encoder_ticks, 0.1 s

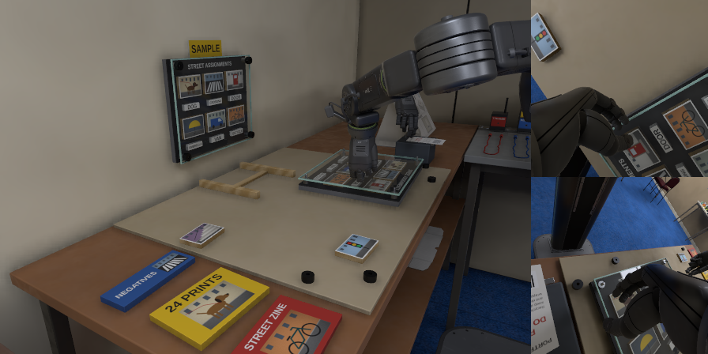R joints 93 53 -107 111 112 -66 -73, 408 -165 122, 11 -15 -98, -54 82 -19, 31, tips 13 18 104, 20 61 105, 5 61 105, -9 34 56, -18 33 50. L joints 90 68 -109 118 91 -61 149, 429 206 100, 13 -79 -61, 15 -59 79, 14, tips 13 -26 104, 20 -52 105, 6 -53 106, -8 -34 55, -18 -33 50. Torso joints 723. Base. Camera 133 1096 394, 51 -79 -32, -84 -54 -2
3111,2647,832,3315,3327,1296,1216,31,13,18,104,20,61,105,5,61,105,-9,34,56,-18,33,50,3075,2821,806,3393,3086,1358,3742,14,13,-26,104,20,-52,105,6,-53,106,-8,-34,55,-18,-33,50,723,0,0,2048

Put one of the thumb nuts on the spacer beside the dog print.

3098,2626,808,3309,3383,1215,975,31,13,18,104,20,61,105,5,60,105,-9,33,55,-18,33,50,3079,2821,803,3393,3088,1358,3742,14,13,-26,104,20,-52,105,6,-53,106,-9,-34,55,-18,-33,50,722,0,0,2048
